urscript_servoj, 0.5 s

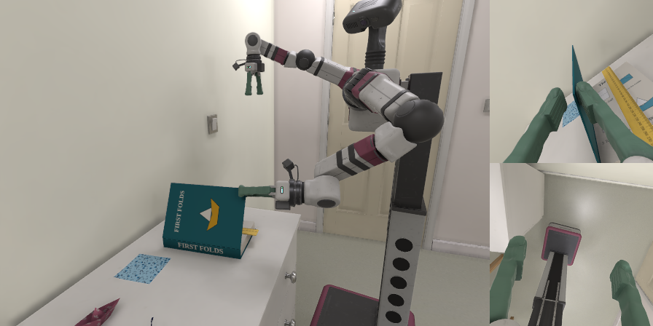R joints 113 6 9 -156 116 -158, 527 16 423, 0 0 -100, 0 -100 0, 100. L joints -51 68 121 102 43 -69, 304 525 167, 96 26 -5, 20 -85 -49, 14. Torso joints 840. Camera -23 1099 428, 47 -84 -26, -87 -48 -3
servoj([1.9661, 0.0995, 0.1521, -2.7282, 2.0176, -2.7563]) # right
rq_move(0) # right
servoj([-0.8873, 1.1787, 2.1069, 1.7860, 0.7490, -1.2048]) # left
rq_move(219) # left
set_torso([0.840])

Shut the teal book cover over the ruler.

servoj([1.9718, 0.0997, 0.1394, -2.7280, 2.0108, -2.7594]) # right
servoj([-0.7831, 0.9942, 2.1274, 1.8757, 0.4757, -1.9712]) # left
rq_move(175) # left
